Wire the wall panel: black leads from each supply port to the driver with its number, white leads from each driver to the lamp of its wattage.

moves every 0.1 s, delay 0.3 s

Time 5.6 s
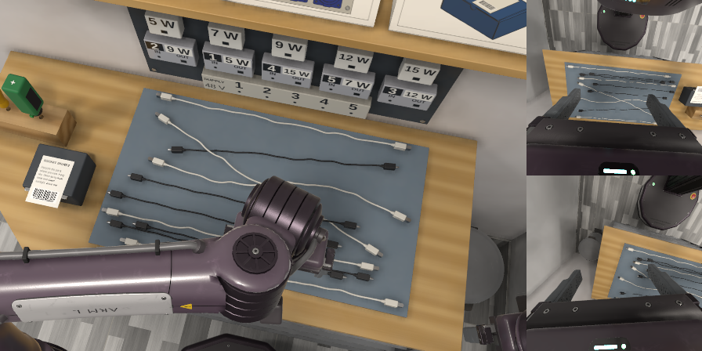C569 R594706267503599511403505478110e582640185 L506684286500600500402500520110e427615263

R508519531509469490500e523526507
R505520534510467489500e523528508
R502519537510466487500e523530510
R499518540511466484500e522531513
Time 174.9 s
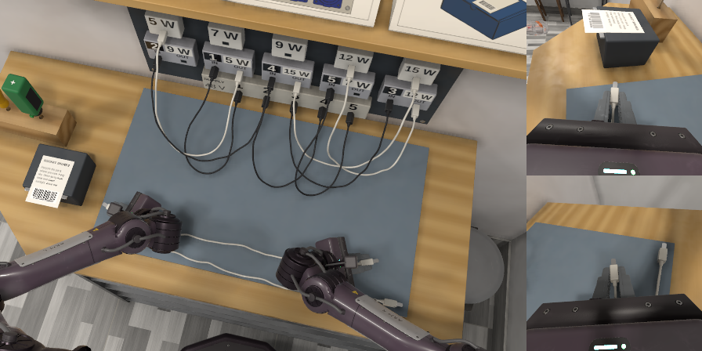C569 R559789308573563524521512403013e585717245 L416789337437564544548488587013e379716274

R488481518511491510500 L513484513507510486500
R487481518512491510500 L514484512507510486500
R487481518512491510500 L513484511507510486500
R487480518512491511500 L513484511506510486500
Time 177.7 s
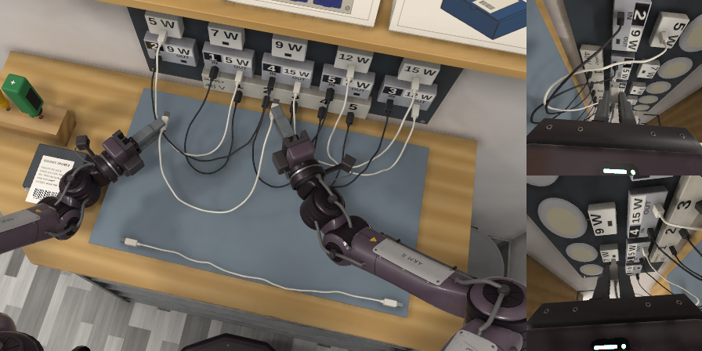C569 R507732374460500592500600500013e586693269 L448757380573500569500400499013e376699288

R507499524 L508498532
R506499521 L507498526
R504499516 L505498518
R503499510 L503498511
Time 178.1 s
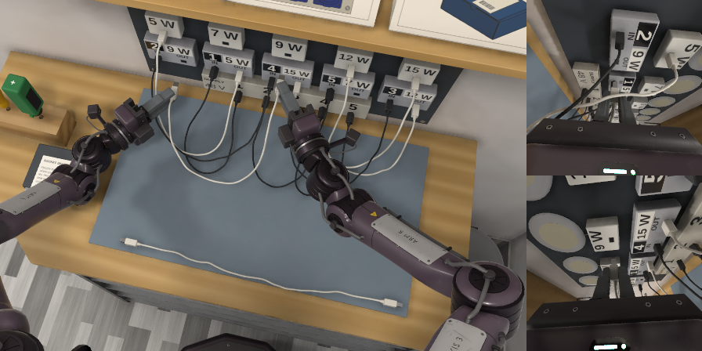C569 R510732387460501592500600499013e581693273 L452757397573500568500400500013e387704295

R502499504 L501499505
R502499501 L501498501
L501498499
hold
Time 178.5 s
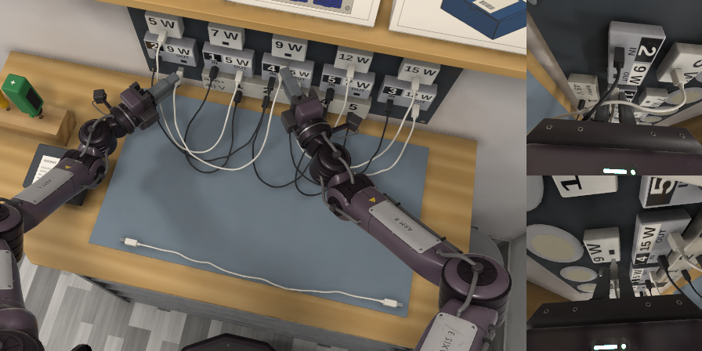C569 R511732393460501592500600499013e578694275 L453757404573500569500400500013e393706297

hold
hold
hold
hold
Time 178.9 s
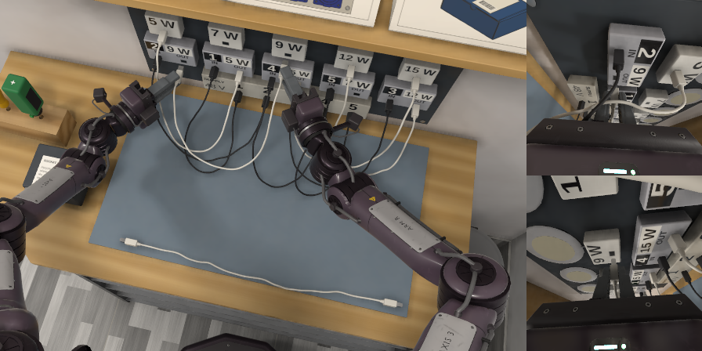C569 R511732393460501592500600499013e578694275 L453757404573500569500400500013e394706297

L501498497
hold
hold
hold
hold
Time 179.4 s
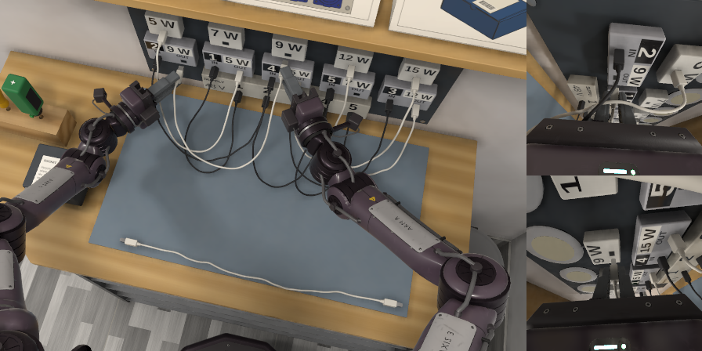C569 R511732393460501592500600499013e578694275 L453757404573500569500400500013e393706297

R502497501 L502498501
R504496504 L503498504
R503497504 L503498505
R502499504 L502498504
R502499504 L502498503
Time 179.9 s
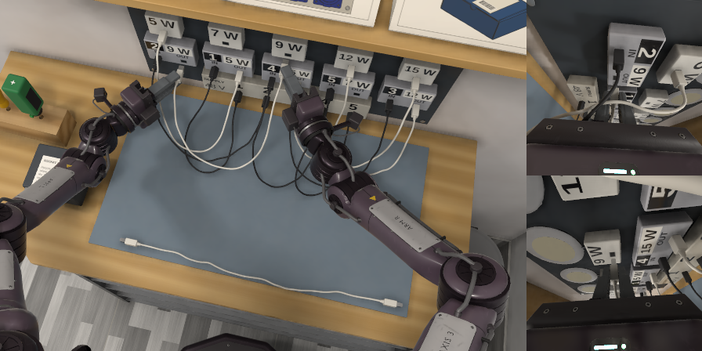C569 R512731394460501592500600499013e578694276 L454757405573500569500400500013e395707298

R502499503 L501498503
R502499503 L501498504
R502499504 L502498504e521506505
Le518505504
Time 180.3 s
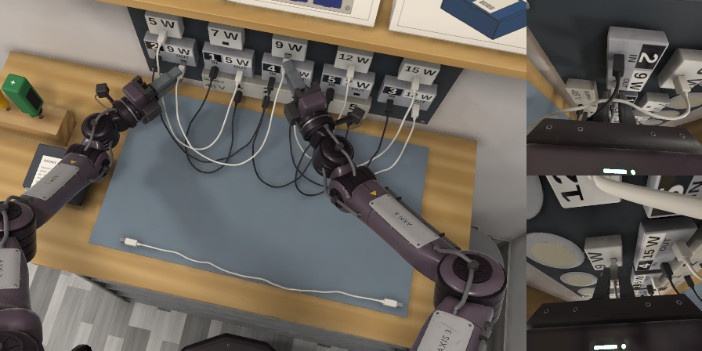C569 R513731397460501592500600499013e576694277 L454757408573500569500400500013e398708299

R501499502 L502498502
hold
hold
hold
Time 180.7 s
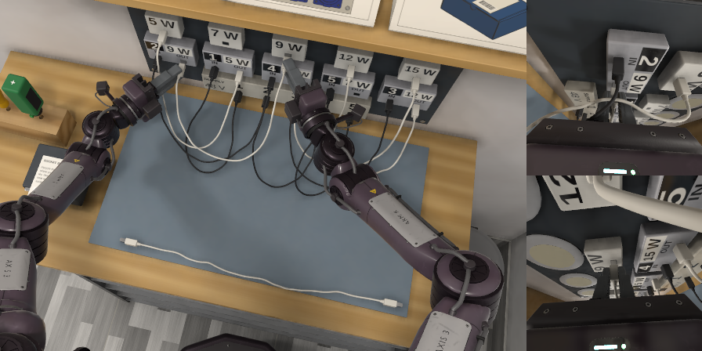C569 R513731397460501592500600499013e575694277 L454756408573500568500400500013e402708300

hold
R502499504 L502498505
R503499508 L503498508
R503499510 L503498510
R503499513 L504498513
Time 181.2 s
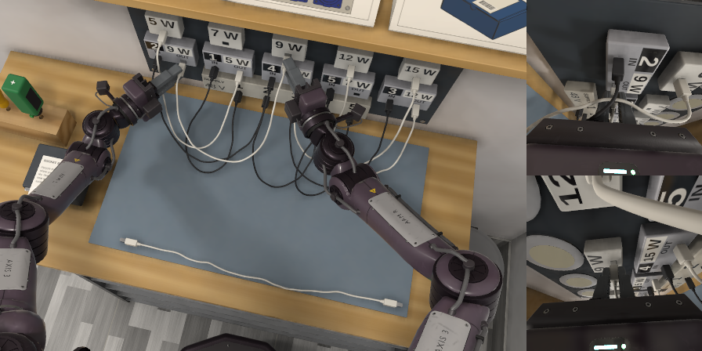C569 R513731398460501592500600499013e575694277 L454756409573500568500400500013e403709300

R504499514 L504498514
R503499512 L504498514
hold
Le506499502
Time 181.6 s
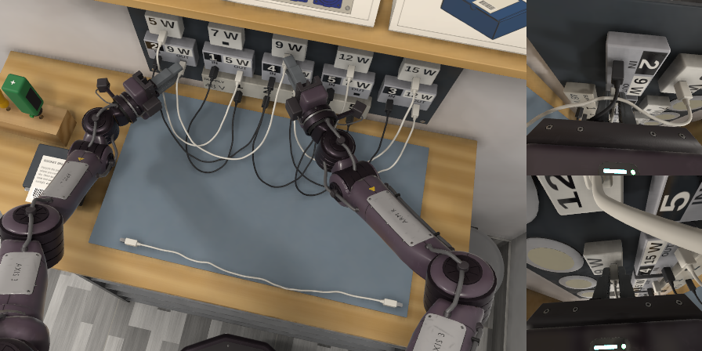C569 R513731399459501591500600499013e573695278 L455756411574500568501400500013e411711300

R502499507 L503497507e492497501
R501499502e503495500 L501498502e481495499
R500499499 L501498498e482495499
R500499497 L500498497e488497499
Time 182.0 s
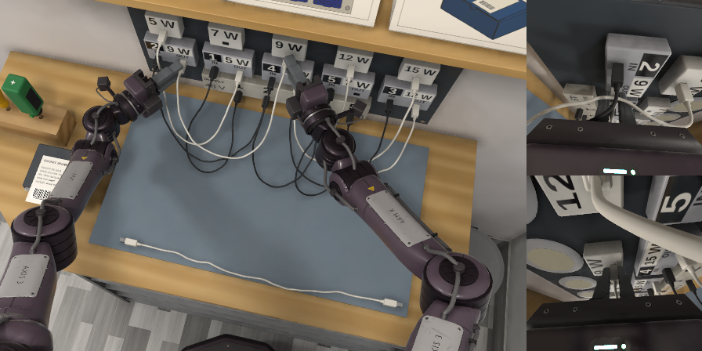C569 R513731399459501591500600499013e573695278 L455756411574500568500400500013e410711301

L501498497e494499499
R501499497 L501498497e500501500
Le503502500
L501498497500500500500
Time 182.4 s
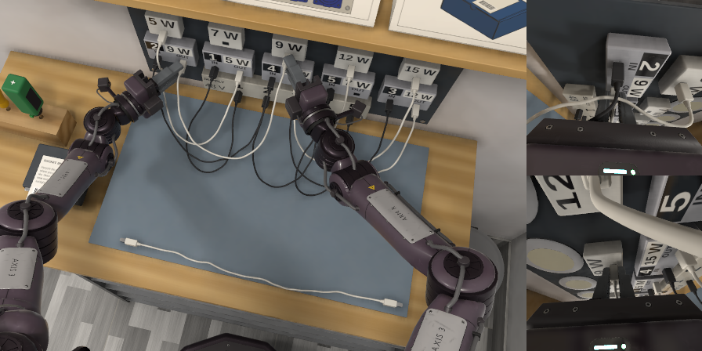C569 R513731399460500592500600500013e574694278 L455756411573500568500400500013e405709300

hold
R501499497500500500514 L500498497500500500514
hold
hold
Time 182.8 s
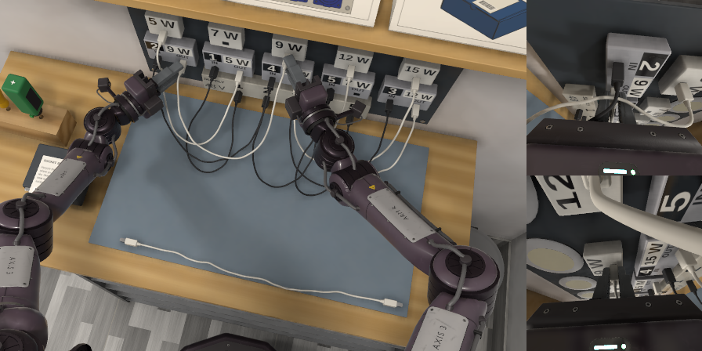C569 R513731399460500592500600500013e575694278 L455756411573500569500400500013e403709300

hold
L501497497
hold
R500498498 L501497497
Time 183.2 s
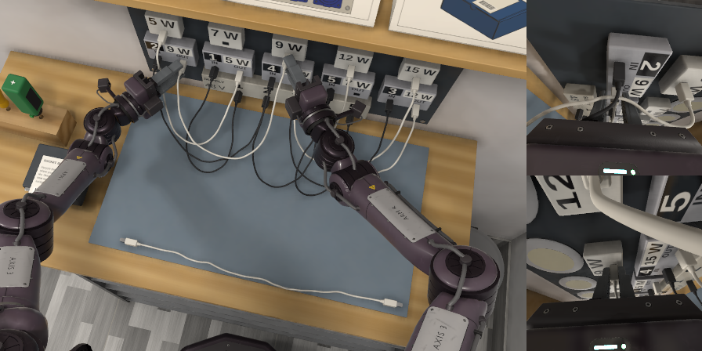C569 R513731399460500592500600500014e575694278 L455757410573500569500400500027e403709300

R501499496 L498498496
R503499491 L495498493
R505499483 L491497486
R506498475 L487497478
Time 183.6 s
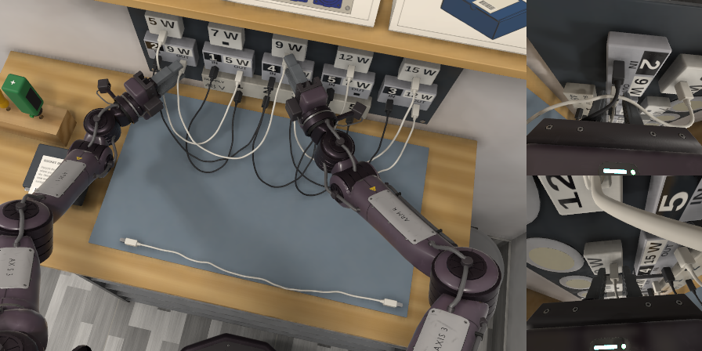C569 R513731398460501592500600499027e575693277 L455757410573500569500400500027e403709300

R505498465 L486497469
R502499458 L487498461
R499499453e520496481 L489498455
R498500450500500500500e518495482 L492499452
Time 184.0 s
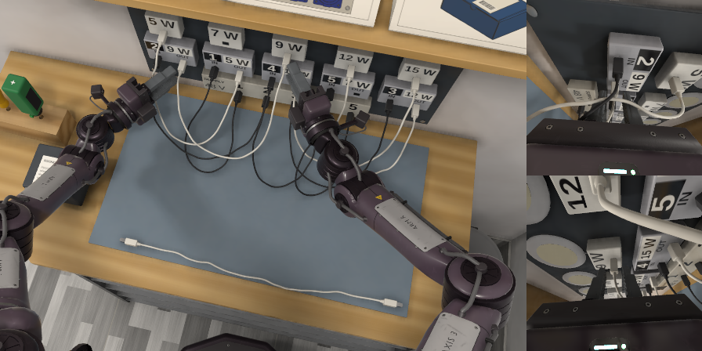C569 R516731390460501592500600499027e583692272 L450757403573500569500400500027e390705296

R501503452499501498500 L493501454499499502500
R506507456496503496500 L494503459499497505500
R513512461493505494500 L494505467498496509500
R519517465491507492500 L494508472496494512500
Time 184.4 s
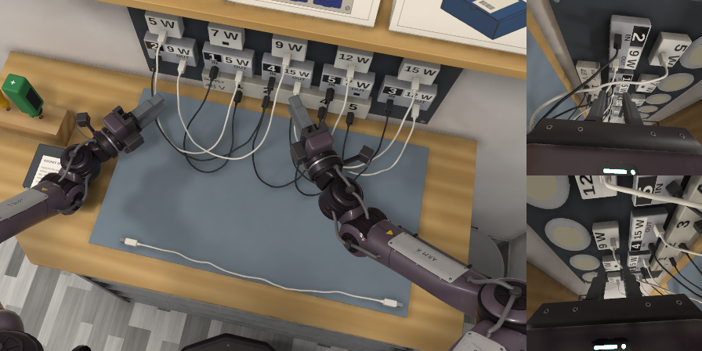C569 R516731369461501592501600499027e593690262 L445757384572501569501400500027e375697288

R523520468490508490500 L494509476495493513500
R525521469489509489500e511492483 L493510477495493514500
R526521470488509489500e510491484 L493509478495492515500
R526521470488509490500e509492484 L493510477495492515500
